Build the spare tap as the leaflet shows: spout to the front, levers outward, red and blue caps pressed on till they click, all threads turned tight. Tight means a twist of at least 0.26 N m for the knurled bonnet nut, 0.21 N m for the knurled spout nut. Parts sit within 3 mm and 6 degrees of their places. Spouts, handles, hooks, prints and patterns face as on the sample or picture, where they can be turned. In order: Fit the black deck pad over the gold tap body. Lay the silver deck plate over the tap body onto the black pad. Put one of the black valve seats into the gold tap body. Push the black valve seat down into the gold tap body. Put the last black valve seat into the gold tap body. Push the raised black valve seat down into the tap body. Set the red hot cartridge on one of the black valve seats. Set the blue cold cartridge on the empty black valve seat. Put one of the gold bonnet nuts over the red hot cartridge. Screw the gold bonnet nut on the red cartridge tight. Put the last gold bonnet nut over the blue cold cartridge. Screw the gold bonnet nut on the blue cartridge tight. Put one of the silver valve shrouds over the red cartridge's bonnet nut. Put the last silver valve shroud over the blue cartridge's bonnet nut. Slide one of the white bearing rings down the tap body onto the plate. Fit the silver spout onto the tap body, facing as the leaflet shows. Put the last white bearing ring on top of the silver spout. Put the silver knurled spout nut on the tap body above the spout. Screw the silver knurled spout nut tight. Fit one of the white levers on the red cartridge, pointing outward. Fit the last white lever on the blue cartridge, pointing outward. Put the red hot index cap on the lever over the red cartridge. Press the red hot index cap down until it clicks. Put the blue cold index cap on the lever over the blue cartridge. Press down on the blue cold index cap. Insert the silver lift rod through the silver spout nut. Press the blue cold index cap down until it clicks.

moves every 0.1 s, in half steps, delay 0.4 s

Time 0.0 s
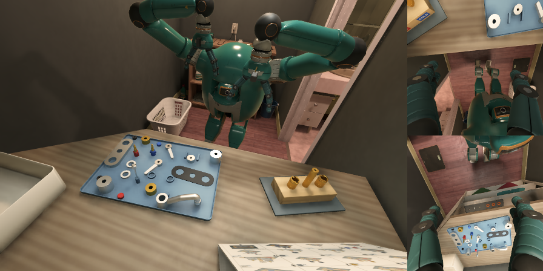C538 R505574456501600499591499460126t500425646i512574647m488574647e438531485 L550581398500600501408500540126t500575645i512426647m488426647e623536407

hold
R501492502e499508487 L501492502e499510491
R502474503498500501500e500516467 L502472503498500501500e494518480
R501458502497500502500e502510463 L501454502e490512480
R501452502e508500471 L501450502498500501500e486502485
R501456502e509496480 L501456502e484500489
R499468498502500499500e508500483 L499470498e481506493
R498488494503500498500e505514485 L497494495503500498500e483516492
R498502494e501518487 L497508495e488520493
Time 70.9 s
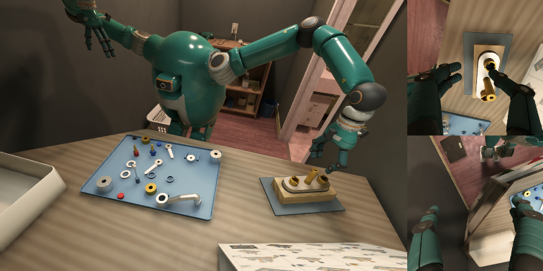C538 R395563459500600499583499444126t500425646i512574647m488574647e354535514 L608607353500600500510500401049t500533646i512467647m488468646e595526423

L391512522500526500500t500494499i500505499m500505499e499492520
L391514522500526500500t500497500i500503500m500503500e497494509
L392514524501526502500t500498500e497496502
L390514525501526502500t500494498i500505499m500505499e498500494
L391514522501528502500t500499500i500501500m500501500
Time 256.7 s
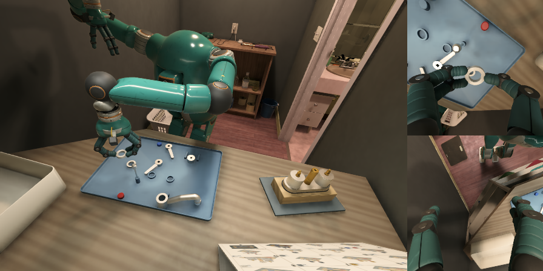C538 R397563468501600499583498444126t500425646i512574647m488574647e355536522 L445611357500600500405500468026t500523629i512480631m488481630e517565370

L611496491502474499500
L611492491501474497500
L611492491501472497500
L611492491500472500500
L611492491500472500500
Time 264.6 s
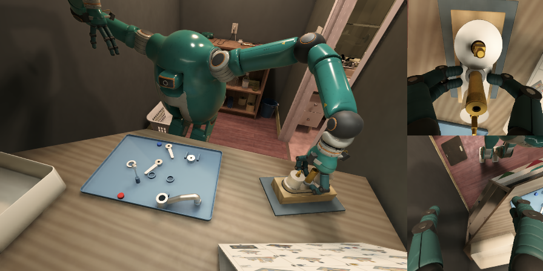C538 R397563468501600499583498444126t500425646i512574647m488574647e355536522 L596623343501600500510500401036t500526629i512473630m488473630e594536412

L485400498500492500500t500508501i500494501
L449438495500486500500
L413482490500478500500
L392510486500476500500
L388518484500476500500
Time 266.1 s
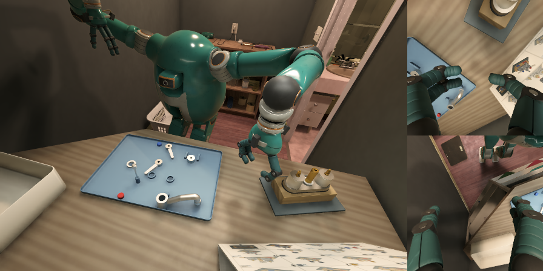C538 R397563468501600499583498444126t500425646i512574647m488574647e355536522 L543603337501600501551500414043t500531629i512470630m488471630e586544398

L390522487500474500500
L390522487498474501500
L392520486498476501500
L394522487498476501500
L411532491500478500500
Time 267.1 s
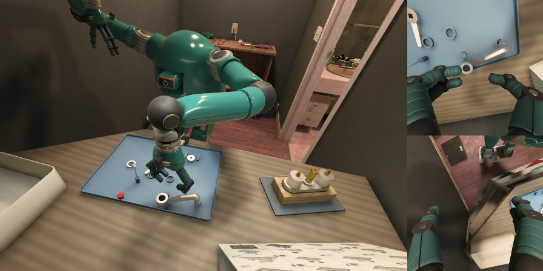C538 R397563468501600499583498444126t500425646i512574647m488574647e355536522 L485615330501600500585500447043t500531629i512470630m488471630e547564371

hold
hold
hold
L499514498500510500500
L497530499500518500500
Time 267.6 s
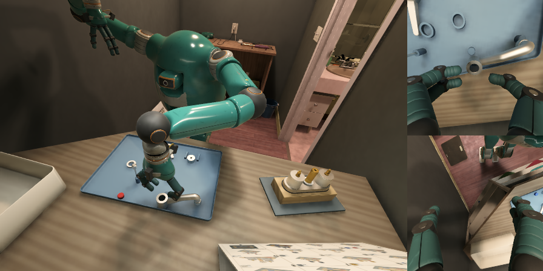C538 R397562468501600499583498444126t500425646i512574647m488574647e355536522 L480623330500600500588500453043t500531629i512470630m488471630e543568371

L497538499500516500500
L497538499500510500500
L497532499500506500500
L500524500
hold
L500502500
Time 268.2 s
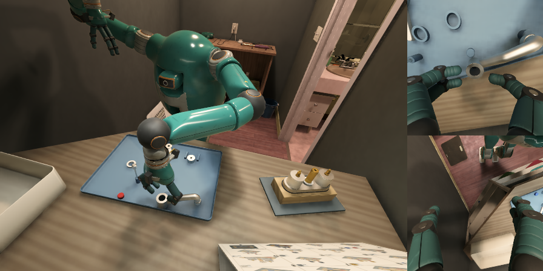C538 R397563468501600499583498444126t500425646i512574647m488574647e355536522 L480628329500600500583500445043t500531629i512470630m488471630e542570371

Lt500494500i500504500m500504500
Lt500493500i500505500
Lm500504500
Li500505500m500504500
Lt500503500i500505500m500504500
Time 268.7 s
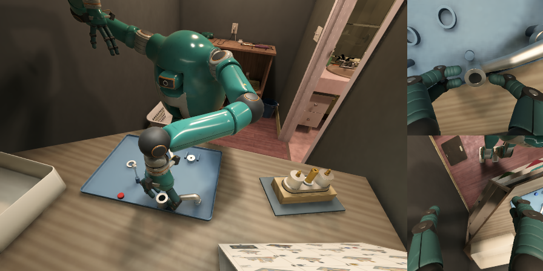C538 R397562468501600499583498444126t500425646i512574647m488574647e355536522 L479633329500600500582500443043t500531629i512470630m488471630e542573371

Li500505500m500504500
Li500505500m500504500
Li500499500m500504500
Lm500504500
Li500498500m500504500
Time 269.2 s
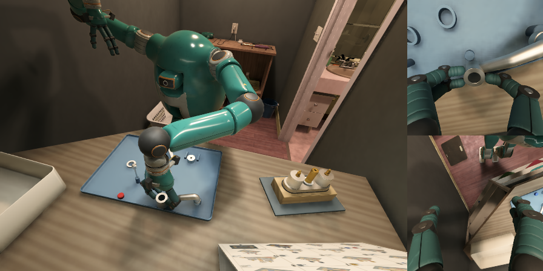C538 R397563468501600499583498444126t500425646i512574647m488574647e355536522 L479633329500600500582500443031t500525629i512477630m488476630e542573371

Lt500496500i500503500m500501500
Lt500493499i500506499m500502499
Lt500493498
L500496500t500493498i500504498m500504498
L500490500t500493498i500505498m500506498
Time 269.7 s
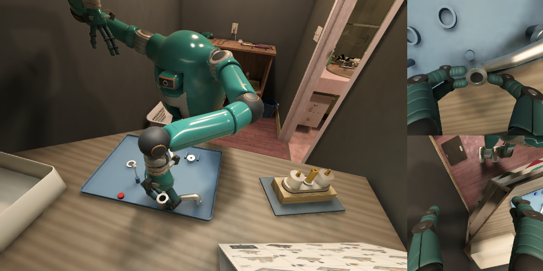C538 R397563468501600499583498444126t500425646i512574647m488574647e355536522 L479633329500600500582500443032t500528629i512478631m488481630e542573371

L500480500t500492497i500506497m500507497
L500472500
L500474500t500491496i500507497m500508497
L498478501t500490495m500509496
L498486501t500489495i500508497
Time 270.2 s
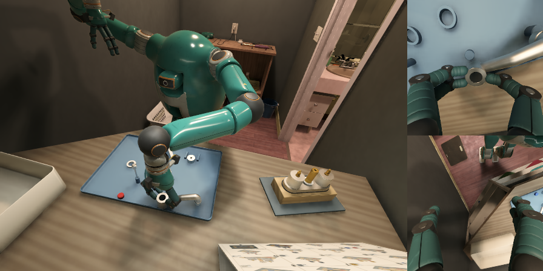C538 R397563468501600499583498444126t500425646i512574647m488574647e355536522 L479631329500600500582500443028t500525630i512481631m488480631e542572371

Lm500509496
Lt500488494
hold
hold
L491502504506504494500
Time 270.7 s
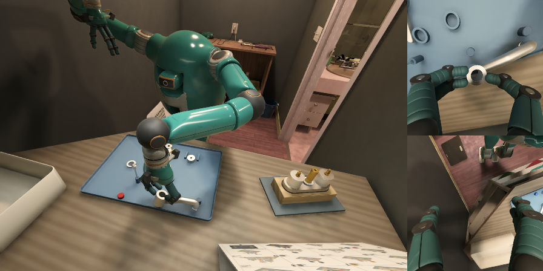C538 R397562468501600499583498444126t500425646i512574647m488574647e355536522 L479626329500600500582500443027t500525631i512482630m488481630e542570371

L483504506511510488500
L478504510515512486500
L476504511515512486500
L476506511515514483500
L478508510514514484500
L484510508510510489500
L492514505506504494500t500491495i500505498m500507498
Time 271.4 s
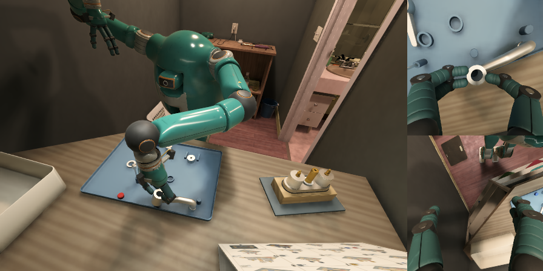C538 R397563468501600499583498444126t500425646i512574647m488574647e355536522 L476627331506600507578499438027t500525631i512482631m488481630e534570370

L497510502t500497498i500502499m500502499
Lt500501500i500499500m500499500
L502500499500500500500t500503500i500498499m500498499
Lt500504500i500496500m500496500
Lt500505500i500495500m500495500
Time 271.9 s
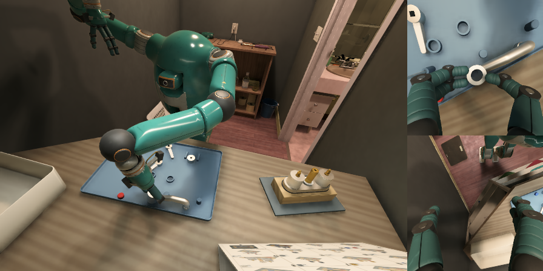C538 R397563468501600499583498444126t500425646i512574647m488574647e355536522 L472630333518597517572499431027t500525631i512482631m488481630e520572370

Lt500506499i500490500m500491500
Lt500504499m500493500
Lt500501499
hold
hold
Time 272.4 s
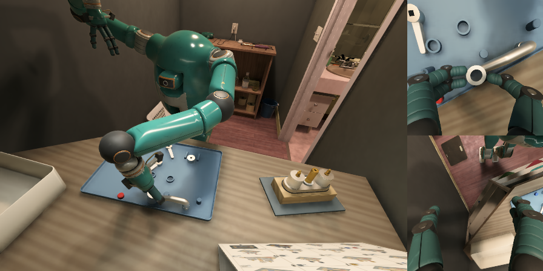C538 R397563468501600499583498444126t500425646i512574647m488574647e355536522 L472630333518597517572499430034t500529631i512478631m488477630e520572370

hold
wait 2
L500502500496504512500
L502504499491506527500
L504504500490506533500
L504504500490508533500
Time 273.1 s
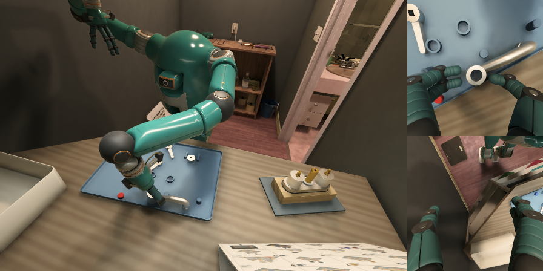C538 R397563468501600499583498444126t500425646i512574647m488574647e355536522 L472630333518597517572499430044t500532629i512470631m488471630e520572370

L502504499490508533500
L500506500491506530500
L500508500493504519500
L500510500498502508500
hold
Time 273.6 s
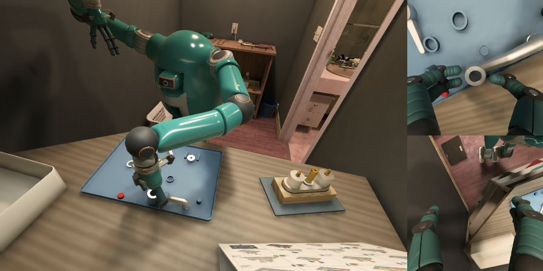C538 R397562468501600499583498444126t500425646i512574647m488574647e355536522 L472631333495599509567510426044t500532629i512470631m488471630e535573370

hold
hold
L500500500t500493500i500505500m500505500
hold
Li500505500
